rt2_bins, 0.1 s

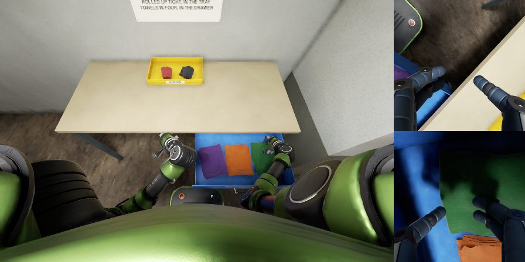R 448 -469 721, 24 0 -97, -97 0 -24, 41, tips 0 -29 145, 12 28 147, -12 28 146. L 350 140 982, 26 22 -94, 72 60 34, 43, tips 0 31 145, 12 -29 147, -12 -30 147. Base. Head 0 63. Camera 95 -1 1644, 45 0 -89, 0 -100 0

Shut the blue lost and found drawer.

0 126 128 129 128 128 128 180 128 130 128 128 126 128 128 126 128 128 128 128 128 128 128 168 128 128 128 128 128 128 128 128 128 128 128 128 128 128
